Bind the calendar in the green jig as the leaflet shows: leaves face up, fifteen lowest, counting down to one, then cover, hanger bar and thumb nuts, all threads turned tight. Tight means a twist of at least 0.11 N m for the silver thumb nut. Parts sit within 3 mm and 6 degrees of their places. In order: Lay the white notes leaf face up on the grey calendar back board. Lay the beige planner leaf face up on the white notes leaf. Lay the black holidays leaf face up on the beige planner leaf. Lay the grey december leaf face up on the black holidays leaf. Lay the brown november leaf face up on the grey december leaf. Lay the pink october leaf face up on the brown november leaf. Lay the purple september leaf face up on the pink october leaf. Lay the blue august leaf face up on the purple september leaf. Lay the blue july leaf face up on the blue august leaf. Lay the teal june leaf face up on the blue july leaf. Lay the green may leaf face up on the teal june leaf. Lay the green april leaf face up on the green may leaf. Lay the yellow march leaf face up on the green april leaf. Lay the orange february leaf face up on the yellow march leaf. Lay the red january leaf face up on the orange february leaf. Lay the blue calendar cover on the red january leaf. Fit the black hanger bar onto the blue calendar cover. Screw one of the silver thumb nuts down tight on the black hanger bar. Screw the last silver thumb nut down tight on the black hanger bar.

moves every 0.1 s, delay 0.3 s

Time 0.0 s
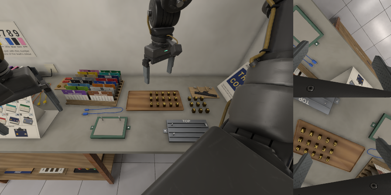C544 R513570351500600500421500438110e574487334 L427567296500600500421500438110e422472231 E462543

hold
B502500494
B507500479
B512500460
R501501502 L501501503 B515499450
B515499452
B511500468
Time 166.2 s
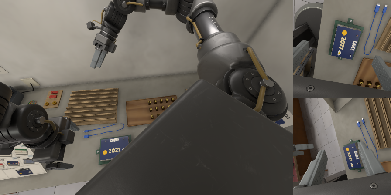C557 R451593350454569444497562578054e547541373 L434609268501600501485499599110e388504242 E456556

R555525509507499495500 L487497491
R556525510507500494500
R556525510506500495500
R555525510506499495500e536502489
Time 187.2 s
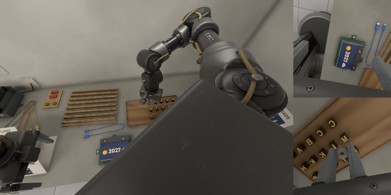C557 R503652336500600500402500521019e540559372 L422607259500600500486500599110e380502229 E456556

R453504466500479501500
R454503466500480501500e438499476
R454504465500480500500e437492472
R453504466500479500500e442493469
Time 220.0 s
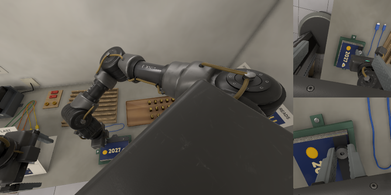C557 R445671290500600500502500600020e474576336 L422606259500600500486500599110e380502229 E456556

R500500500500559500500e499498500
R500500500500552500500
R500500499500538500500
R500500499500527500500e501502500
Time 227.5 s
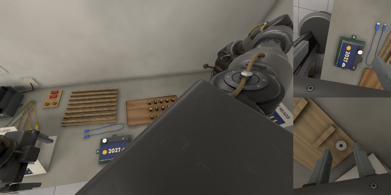C557 R616673390500600500540500592037e609556348 L421606259500600500486500599110e380502229 E456556

R499515499
R500511499
R500508500
hold
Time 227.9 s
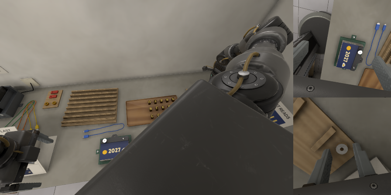C557 R616678390500600500540500592037e606559350 L422606259500600500486500599110e380502229 E456556

R499502500500500500472
hold
hold
hold
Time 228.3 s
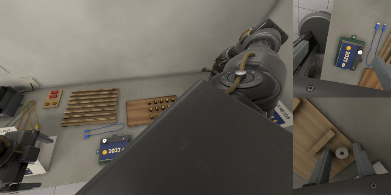C557 R616681390500600500540500592036e604560351 L421606259500600500486500599110e380502229 E456556

hold
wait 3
R500498500
R500491500
R500480500
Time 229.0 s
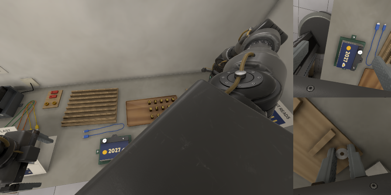C557 R616681390500600500540500592020e604560351 L421606259500600500486500599110e380502229 E456556

R498463499
R495452496500497500500
R481455487499490500500e527478474
R467468478499482500500e520482479
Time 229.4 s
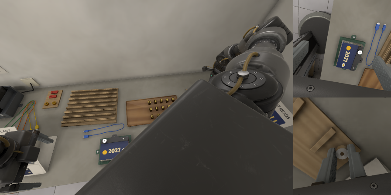C557 R616674390500600500540500592020e609556347 L422606259500600500486500599110e380502229 E456556

R455483472499476500500
R451493471499473500500
R449498470499472500500
R448498469500472500500
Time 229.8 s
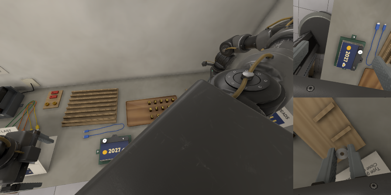C557 R605661383500600501521499598020e618550339 L421607259500600500486500599110e380502230 E456556

R449498467500472500500
R449498468500472501500
R449498468499472501500
R448498469499472500500
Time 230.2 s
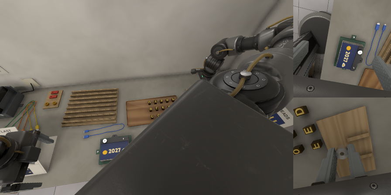C557 R585660371501600501483500599020e617549339 L421607259500600500486500599110e380502230 E456556

R448498469499472500500
R449498470500472500500
R449498468500472500500
R449498468500472500500
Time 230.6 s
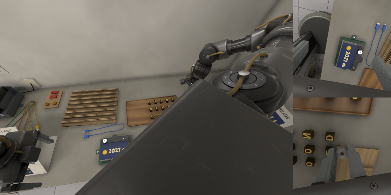C557 R565659359500600500447500585020e612552345 L421607259500600500486500599110e380502230 E456556

R449498468500473500500
R449498469499473500500e446520532
R449498469499472500500e437519532
R449498470500472500500e429518530
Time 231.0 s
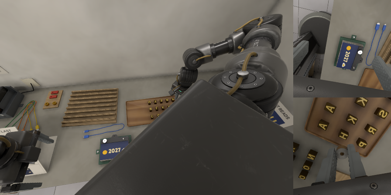C557 R545658347500600501420500560020e598559356 L421607259500600500486500599110e380502230 E456556

R449498468500472500500e419515526
R449498468500472500500e408506521
R449498468500472500500e402499514
R450498468500473500500e401492506
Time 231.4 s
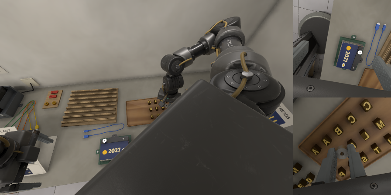C557 R526657334500600500403500526020e571565368 L421606259500600500486500599110e380502229 E456556

R450499467500473500500e405496496
R451500466500472499500e410500487
R451501465499472499500e415496479
R451501466499473500500e424494474
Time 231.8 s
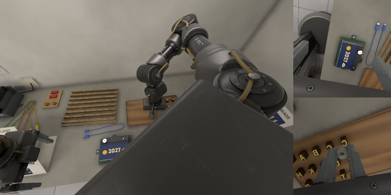C557 R506656322500600501401500488020e533564371 L422606259500600500486500599110e380502229 E456556

R451501467500473501500e433496471
R451502465500472501500e441502469
R452504466500473500500e448504468
R455508468499475500500e457507468
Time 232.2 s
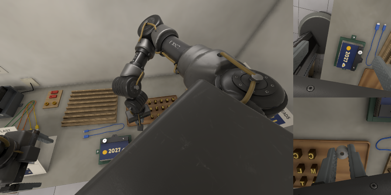C557 R487657309500600500412500452020e502563362 L422606259500600500486500599110e380502229 E456556

R466514477500481500500
R481520487500489501500
R493518495500495501500
R499513499
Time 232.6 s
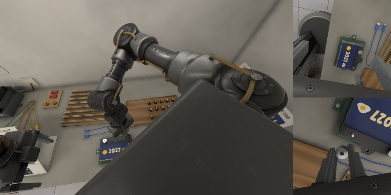C557 R470660297501600500433501426020e485565350 L422606259500600500486500599110e380502230 E456556

hold
hold
hold
hold
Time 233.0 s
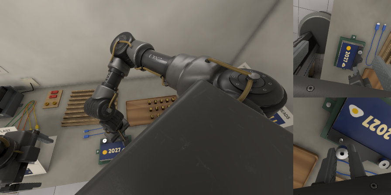C557 R467665296500600500436500423020e483570348 L421606259500600500486500599110e380502229 E456556

R500500500
R502501499
R503503497
R504504495
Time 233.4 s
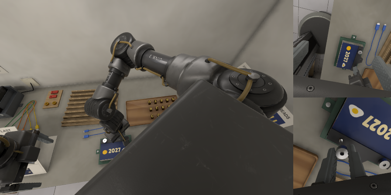C557 R468665296500600500436500423020e484570348 L422606259500600500486500599110e380502230 E456556

R504504495
R504504496
R502504498
R501504500
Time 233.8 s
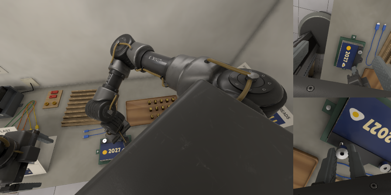C557 R469667294500600500436500423020e483572347 L422606259500600500486500599110e380502229 E456556

R500504500
R500504500
R500503500
R500503500
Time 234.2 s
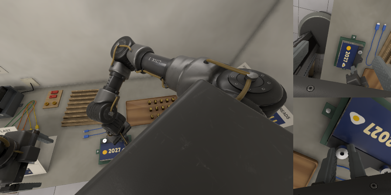C557 R469668294500600500436500423020e484573347 L422606259500600500486500599110e380502229 E456556

R501503500
R500503500
R500502500
R500501500500512500500
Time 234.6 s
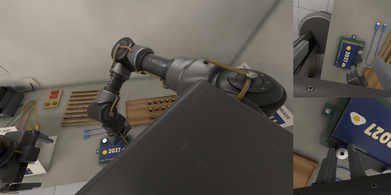C557 R469670294500600500436500423020e484574347 L421606259500600500486500599110e380502230 E456556

R499501500500533500500
R499501500500550500500
R499501500500557500500
R500501500500558501500e505507502
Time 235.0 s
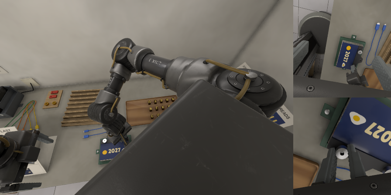C557 R469670294500600500423500436020e484575347 L421606259500600500486500599110e380502230 E456556

R499501500500558501500e498496500
R499501500500558500500
R499501501500559500500
R500501500500558501500e505506503
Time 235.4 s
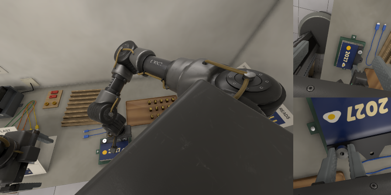C557 R469670294500600500400500507020e485577347 L421606259500600500486500599110e380502229 E456556

R500501500500559501500e499497501
R500501500500558500500e497495500
R500501501500558500500
R500501501500558500500
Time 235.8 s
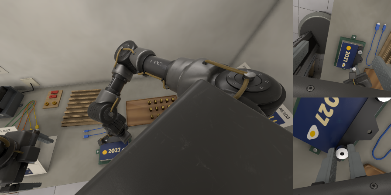C557 R469670294500600500434500575020e485577347 L422606259500600500486500599110e380502229 E456556

R500501501500558500500e503505501
R501501501500558500500e496495498
R501501501500558500500
R501501500500558500500
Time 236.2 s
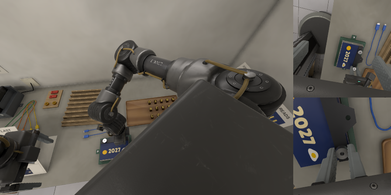C557 R469670294500600500506500600020e486577347 L422606259500600500486500599110e380502230 E456556

R501501500500558500500e503506500
R501501500500558500500e497497498
R501501500500557500500e495494498
R501501500500557500500
